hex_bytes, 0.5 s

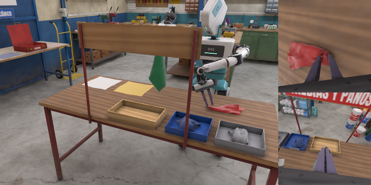R 154 282 1561, -33 64 -69, -90 0 43, 3. L 501 683 1404, 36 92 -12, -93 37 7, 26. Base. Camera 1523, 0 39 92, 100 0 0

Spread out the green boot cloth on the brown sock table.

800800800800800800F5B80E7276215988D89B298F800800800
